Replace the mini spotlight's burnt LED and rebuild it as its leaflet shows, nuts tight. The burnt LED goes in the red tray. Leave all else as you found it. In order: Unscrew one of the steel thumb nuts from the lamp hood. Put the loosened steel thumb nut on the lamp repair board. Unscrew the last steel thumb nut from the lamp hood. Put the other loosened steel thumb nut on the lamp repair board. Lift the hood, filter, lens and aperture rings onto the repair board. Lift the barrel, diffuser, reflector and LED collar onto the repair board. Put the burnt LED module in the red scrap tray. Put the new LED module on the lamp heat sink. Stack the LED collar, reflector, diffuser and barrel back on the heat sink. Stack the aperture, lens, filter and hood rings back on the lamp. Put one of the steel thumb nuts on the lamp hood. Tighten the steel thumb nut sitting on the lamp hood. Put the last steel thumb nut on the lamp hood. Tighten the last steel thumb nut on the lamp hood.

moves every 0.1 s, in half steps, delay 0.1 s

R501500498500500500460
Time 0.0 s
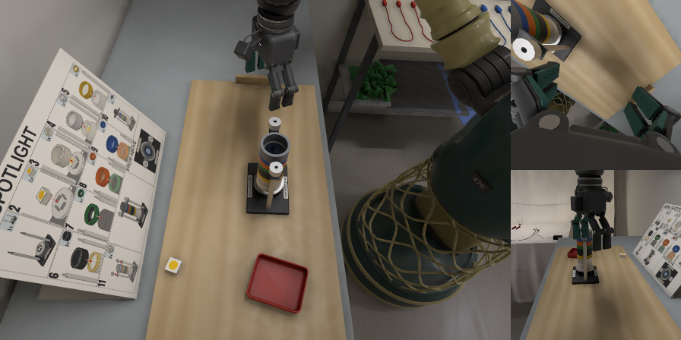C559 R512613372500600501459499591112e573557476

R501488498500500500460
R502470497500498500460
R505450484499496502460
R512436466499494502473
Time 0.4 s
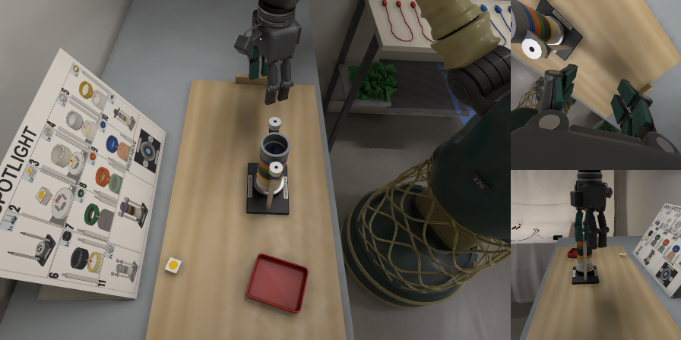C559 R512609372500600500458500591065e573556475

R518442445500494500500e495466458
R525460428500494500500e488466447
R524482425501494498500e488468444
R521494432500496500500e489476450
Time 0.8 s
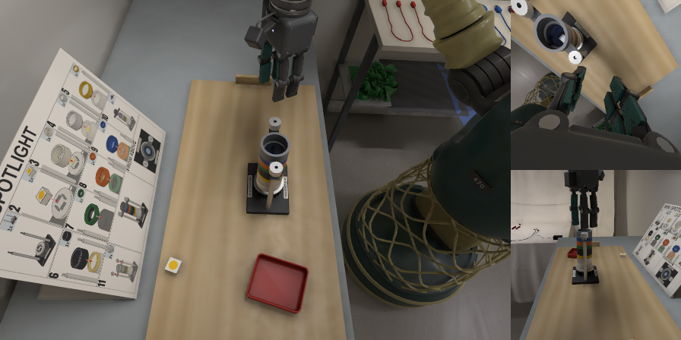C559 R516598359500600500454500589044e573549467

R517502447498496499500
R512504466498496499500
R507504482
hold
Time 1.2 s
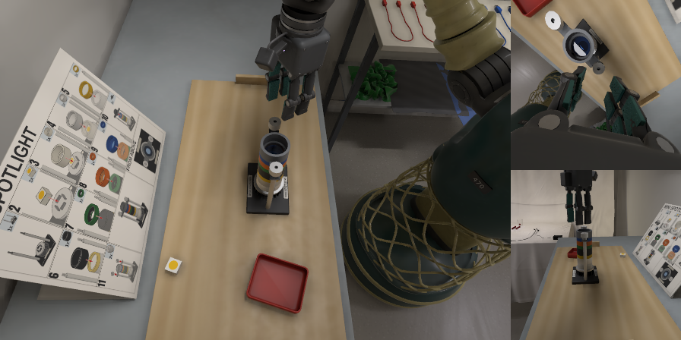C559 R519599349500600500451500587044e571545458

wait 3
R501500498
hold
hold
R500516503500498500486
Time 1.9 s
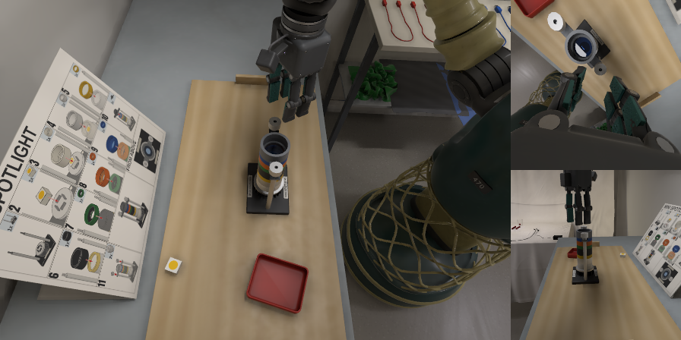C559 R520599349500600500451500587044e571545457

R499532504
R499542504
R499538502e489514507
R500528500e491512505
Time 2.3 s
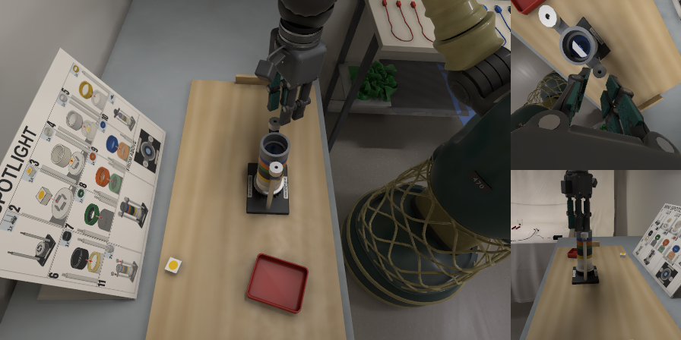C559 R519605350501600500450500587030e570546459

R500520500e495508503
Re499504502
hold
R501498498502500501484
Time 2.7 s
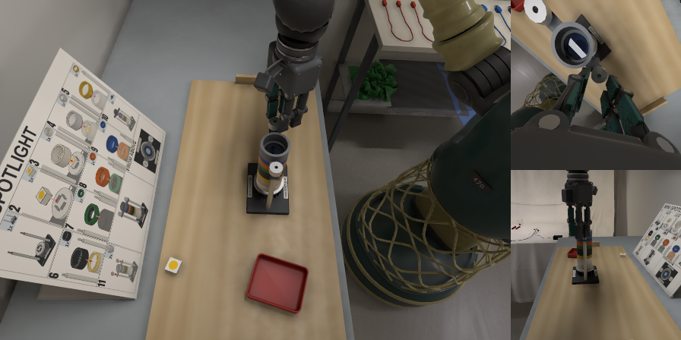C559 R519610350500600500450500587030e568548459

hold
R501500498
hold
hold
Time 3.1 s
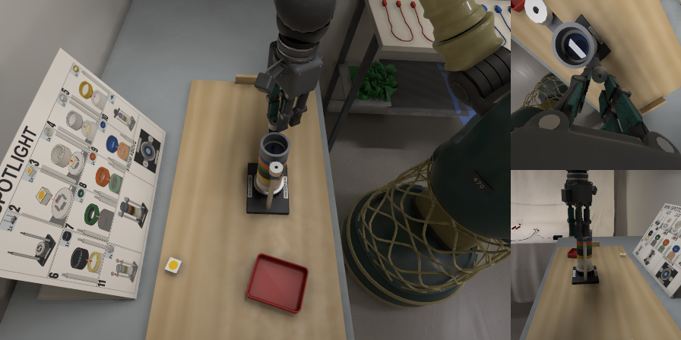C559 R519610350500600500450500587024e569548459

hold
R496500505500456500500
R491500511499412502500e478540521
R487500510499396502500e474546520
R484500507500396500500e474542513
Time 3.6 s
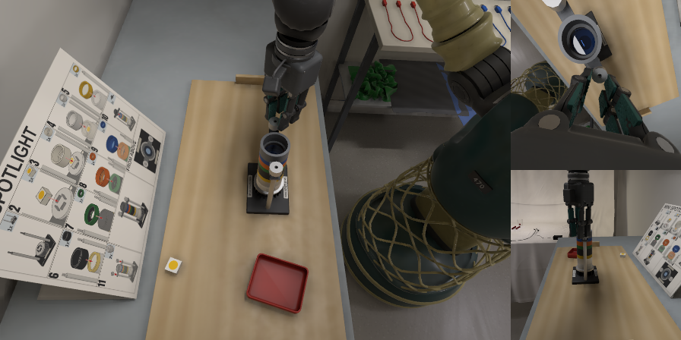C559 R518610351500600500425500566024e566552461

R483500505500396500500e477538507
R483500502500398500500e478534502
R484500497499400502500e478530498
R484500495499400502500e478528495
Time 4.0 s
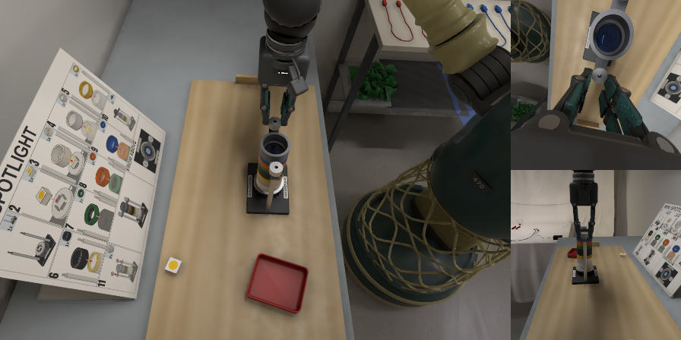C559 R515610352500600500400500494024e561560463

R485500490499400502500e478526492
R487500487499398502500e479524491
R492500488499414502507e483520492
R496500492499454502500e491512498
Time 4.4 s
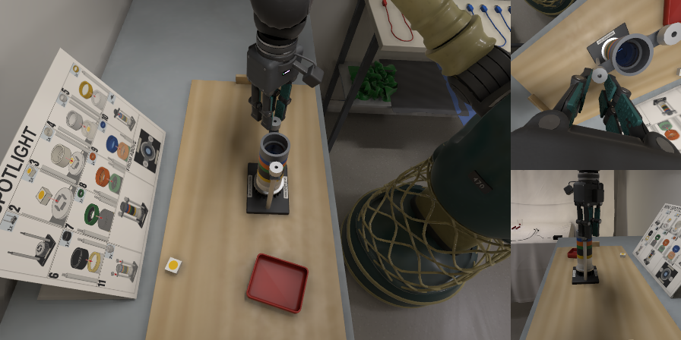C559 R511610350501600500433501426024e556565461

R500500500499502502510e502502504
R507500508499556502506e512490510
R512498510500590500500e518480512
R517496508500600500500e522474510
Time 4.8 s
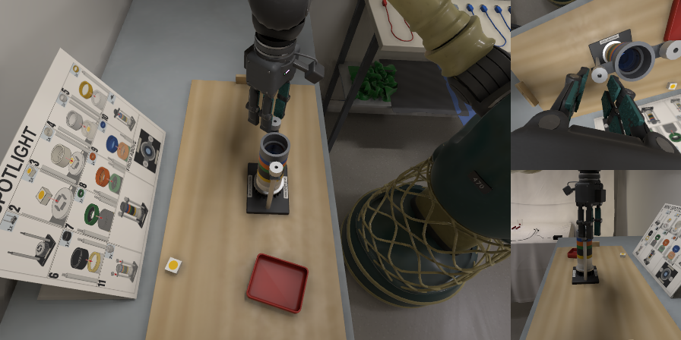C559 R511610350500600500434500425033e556566461

R516500505500600500500e522474508
R517500504500600500500e522474505
R517498501500600500500e520470501
R518498497501598498500e521468496
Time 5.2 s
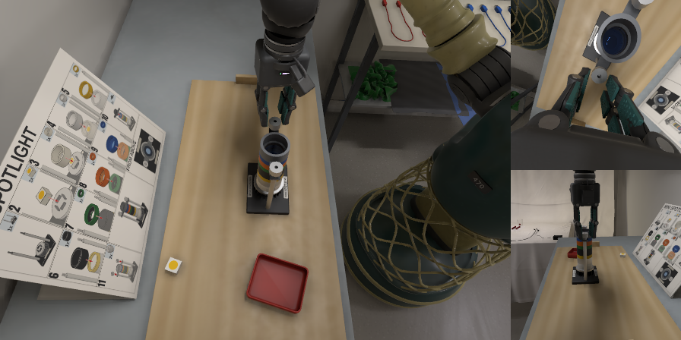C559 R514610352500600500400500492030e561560463

R517498491500598497500e522464492
R516498490500600500500e522464489
R514498488500604500500e522460485
R509500489500580500497e518468487
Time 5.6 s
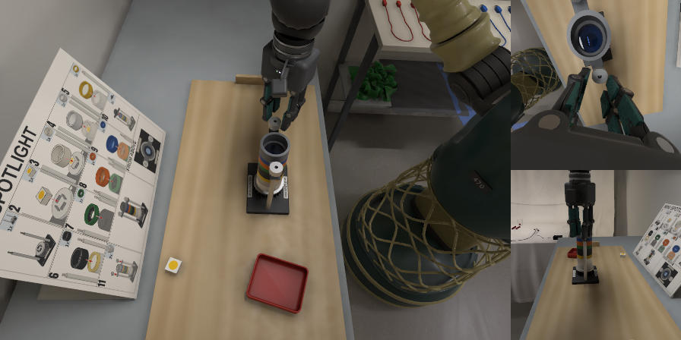C559 R518609351500600500422500563030e566553461

R503498493500538500500
R499500502500486500488
R493500509500434500500
R488500511500404500500e476542517
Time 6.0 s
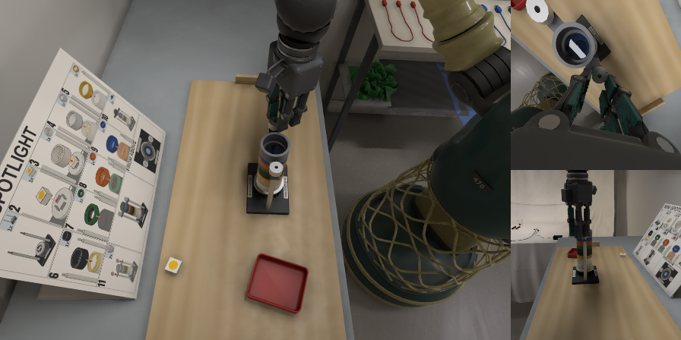C559 R519609350500600500445500584024e568549460

R487500510500398500500e473546517
R484500507500398500500e477538510
R485500503500400500500e478534505
R484500500499402502500e478532502
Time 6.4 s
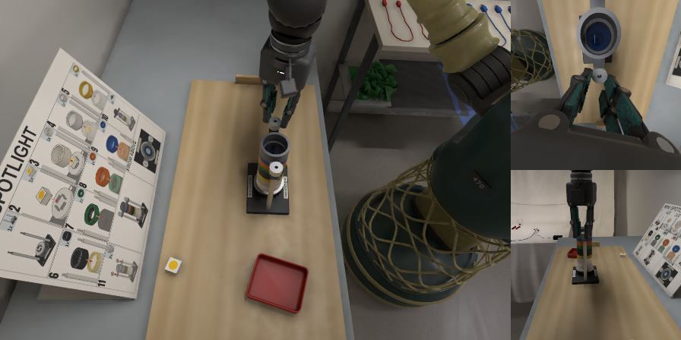C559 R516609352500600500403500524024e563557462

R484500497499402502500e478530498
R484498495500400503500e479528494
R485498490500398503500e479524491
R487498487499400502507e479522491
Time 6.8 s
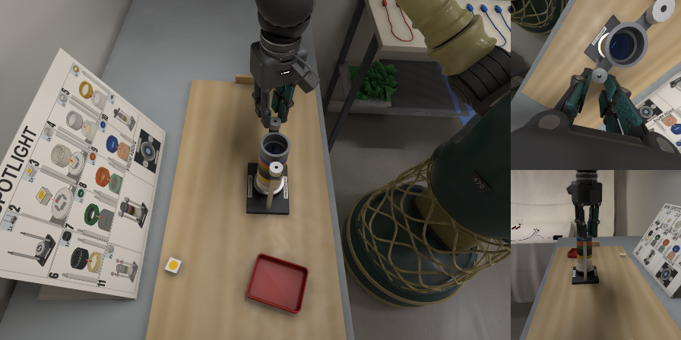C559 R512609351501600500413501450024e558564462

R492500491499428502500
R498500496499472502510
R502500504499526502505
R508498509500574500500e517486511
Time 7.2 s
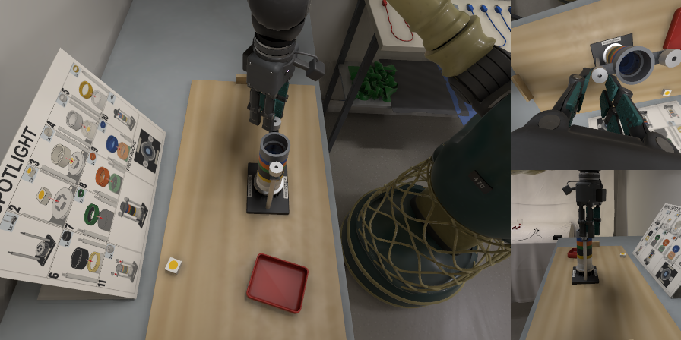C559 R511609350501600500449500414034e555567460

R515498510500596500500e520482511
R517498508500600500500e521476509
R516500505500600500500e521472506
R517500501500600500500e520472503
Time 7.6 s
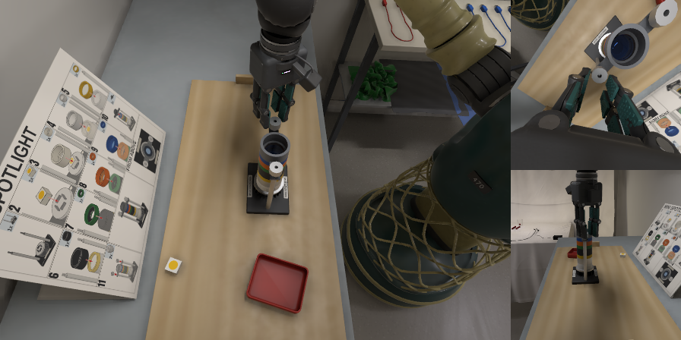C559 R513609352500600500407500462029e559563462

R518498497500600500500e521470499
R518498497501600498500e522466495
R517498491500600497500e522464492
R514498488500600500500e523462488
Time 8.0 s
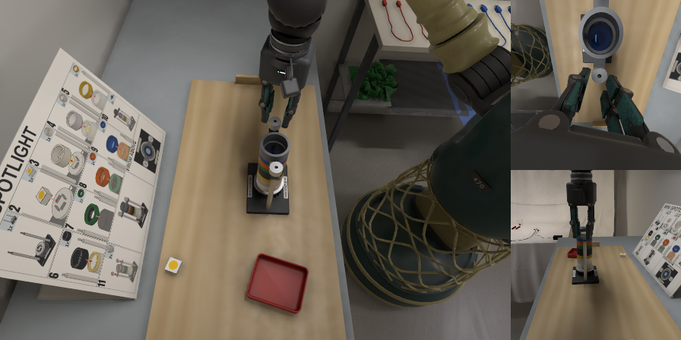C559 R517609352500600500407500537029e564556462

R513500487500598500497e522462485
R507500491500564500500
R502498497500518500490
R496498505500464500500
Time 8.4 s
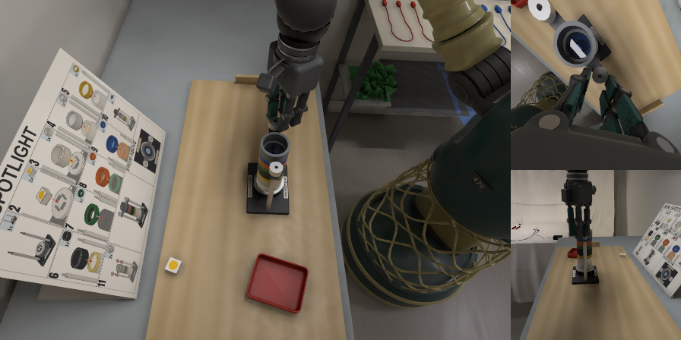C559 R519609349500600500449500586027e568549459

R491498511500418500500e479536517
R488498511500400500500e473544517
R485498509500398500500e477540512
R483498505499400502500e478536508
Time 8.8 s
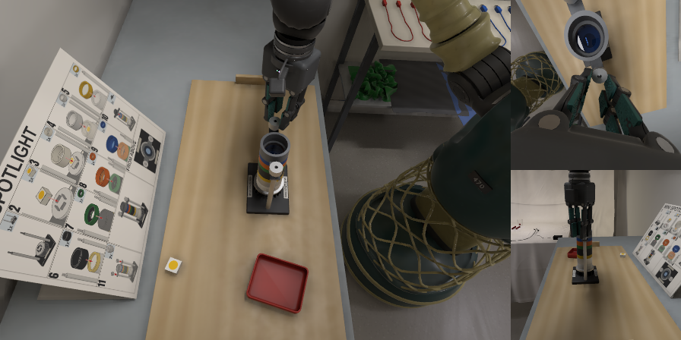C559 R518609351500600500415500552024e565554462

R483498502499400502500e479532504
R483498499499402502500e480528499
R484498495499402502500e480528497
R485498493499400502500e479526494
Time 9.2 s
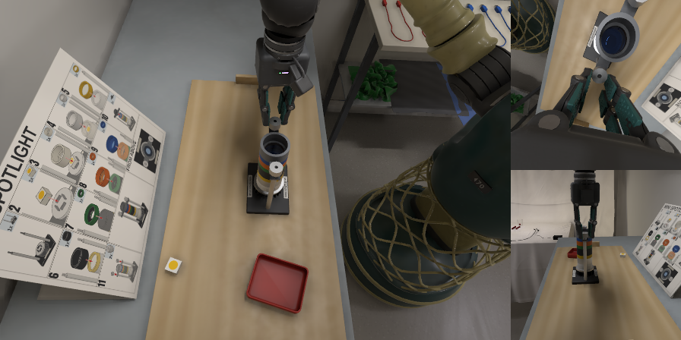C559 R514609352501600500402501478024e560561463

R486498489500398503500e479524491
R489498488499408502500e482520491
R493498492499446502500e490512497
R500498497499482502500
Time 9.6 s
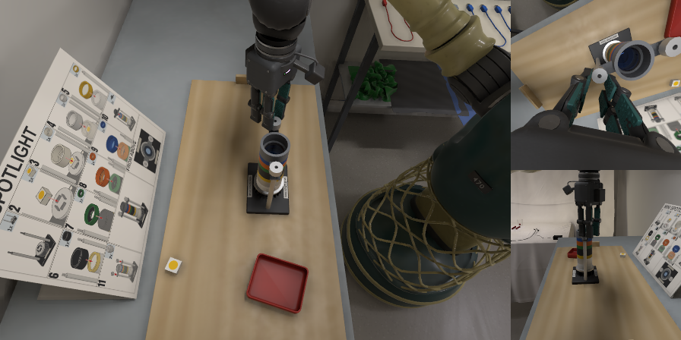C559 R511609350501600500443501418024e555567460

hold
hold
R505498507499546502510
R511498512500590500506e520482513
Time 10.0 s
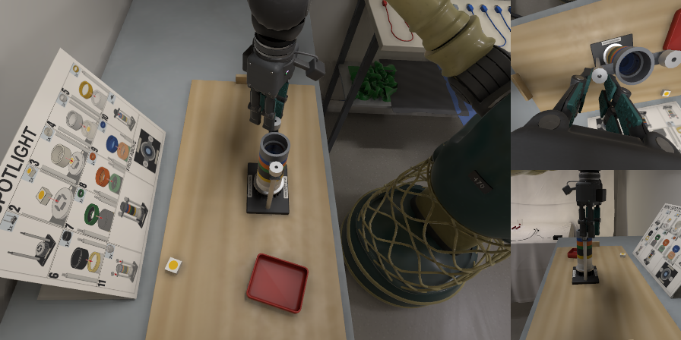C559 R511609350500600500450500414024e555567460

R515498510500602500500e521480512
R515500507500600500500e521476509
R517500504500600500500e521474506
R520498501500598500500e522472502
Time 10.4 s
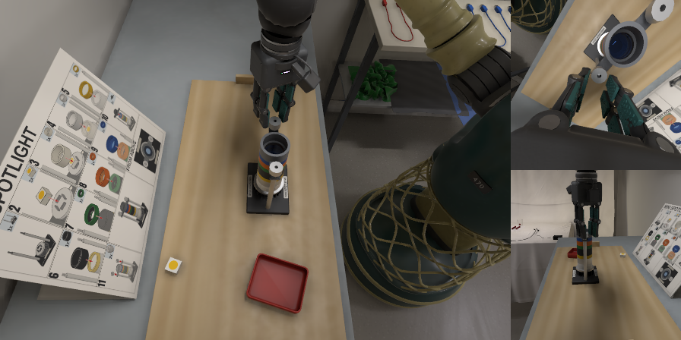C559 R513609352500600500405500468030e559562463

R518498497500600500500e521468499
R517498495500600497500e521466493
R515500491500600497500e522464489
R514500488500602500500e522462485
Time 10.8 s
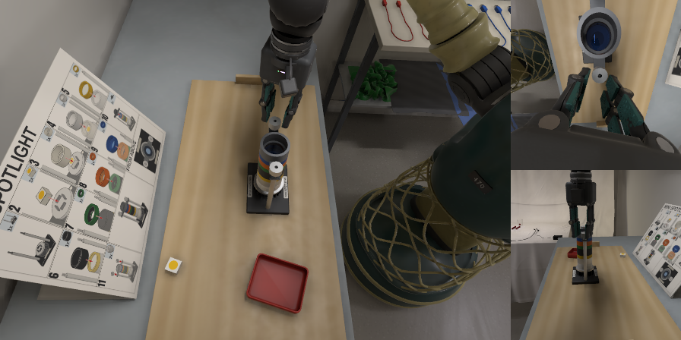C559 R517609352500600500409500542030e564556462

R511498486500590500497e520464485
R506498492500550500500
R500500500500502500487
R494500508500450500500
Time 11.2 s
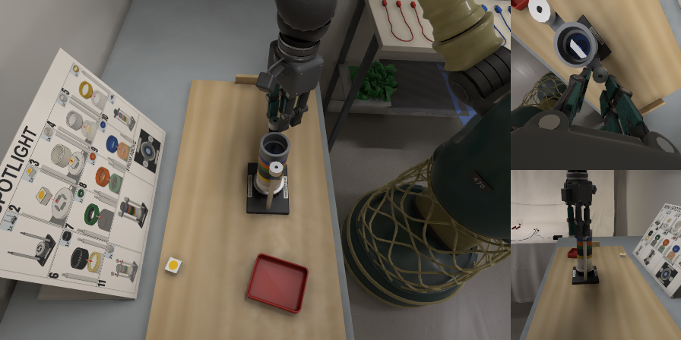C559 R519609349500600500450500586027e568549460

R490498510500412500500e478538515
R487498510500398500500e475544516
R485498506500398500500e477538510
R485498503499400502500e479534507
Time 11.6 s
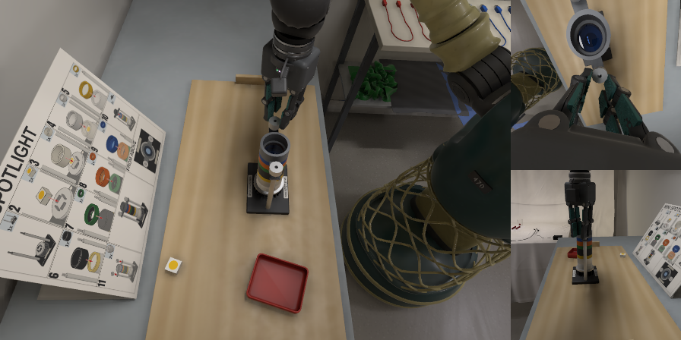C559 R517609352500600500412500547024e564555462

R484498500499402502500e479532504
R484498497499402502500e478530498
R485498493499400502500e478528495
R485498490499400502500e479524494
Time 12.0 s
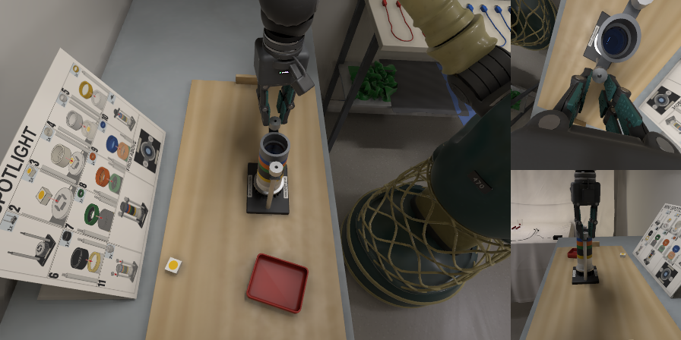C559 R514609352501600500404501473024e559562462

R487498487499398502500e480522489
R492498488499416502507e483520492
R498498493499458502500
R503498500499510502510
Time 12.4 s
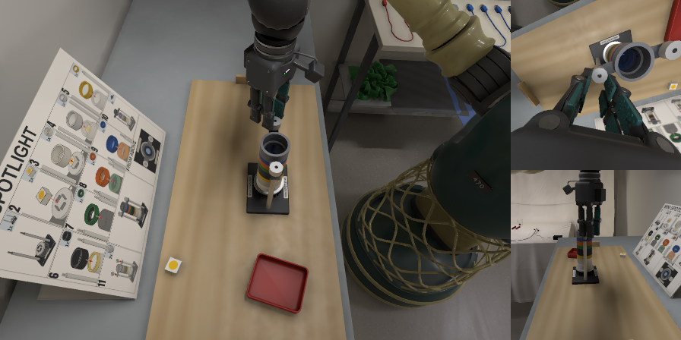C559 R511609350501600501445501416024e555567460

R508498506499560502506
R512500510500592500500e520482513
R515500510500600500500e520480511
R515500507500600500500e521476509
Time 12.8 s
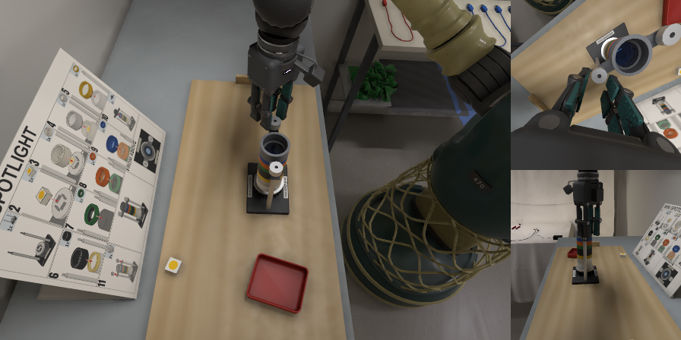C559 R512609351500600500420500441030e557565462

R517498504500600500500e521474506
R518498499500600497500e520472501
R518498497500600497500e521468496
R516500493500600500500e522466492
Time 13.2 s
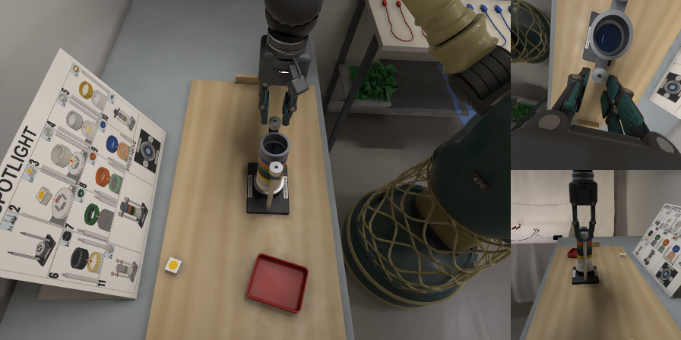C559 R516609352500600500401500513030e562559463

R516498490500600500500e523462488
R516498487501602498497e521460483
R509498489500576500500
R502500494500534500488
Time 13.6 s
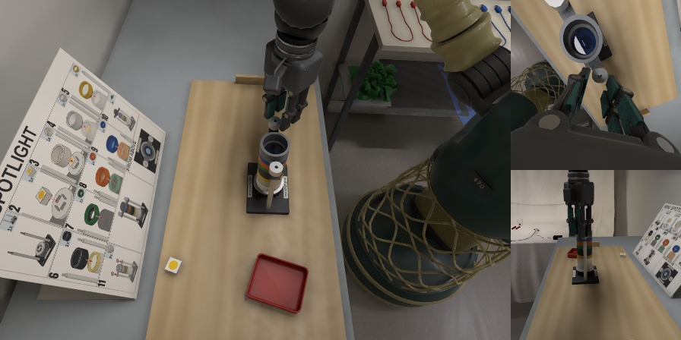C559 R519609350500600500438500579029e567551460

R498500503500480500500
R493500509500428500500e483532515
R488500511500404500500e476542517
R487500510500398500500e477540512
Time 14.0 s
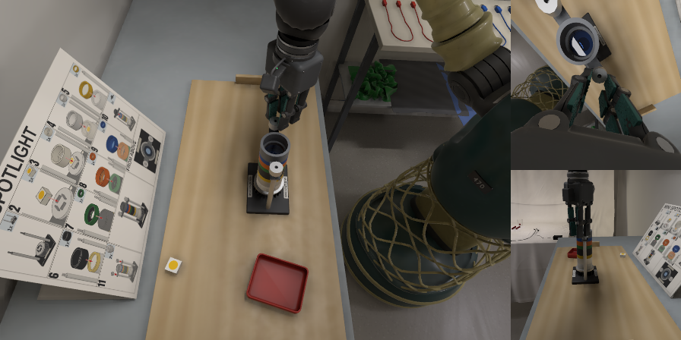C559 R518609350500600500431500572024e566552461

R485500506500398500500e478536508
R485500503500400503500e478534505
R483500499500402503500e479530501
R484500497499402502500e480528497
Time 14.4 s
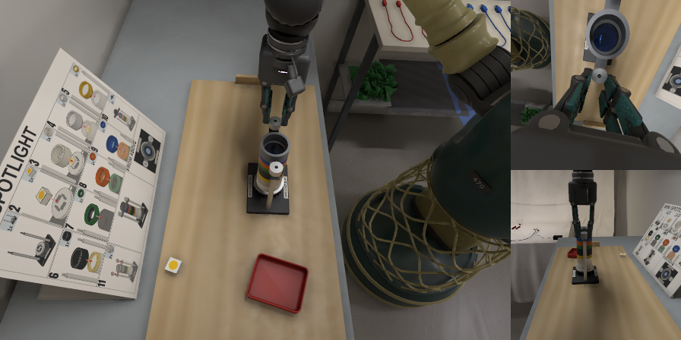C559 R515609352500600500400500503024e561560463

R484500495499400502500e479526494
R485500490500398503500e479524491
R487500487500400503507e479522488
R492500491499434502500
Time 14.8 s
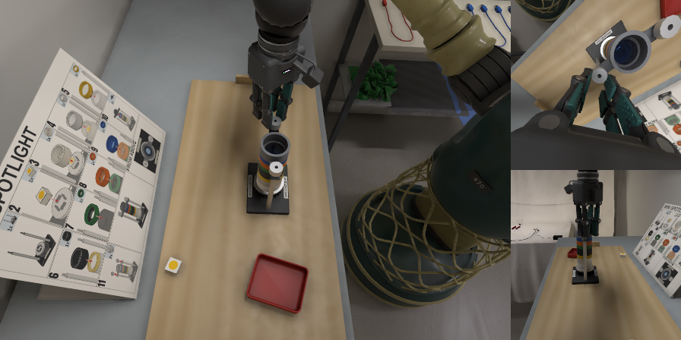C559 R512609351501600500426501433024e557566461

R497500498499478502510
R502500504499530502506
R511498509500578500500e517484511
R515498510500598500500e520480511
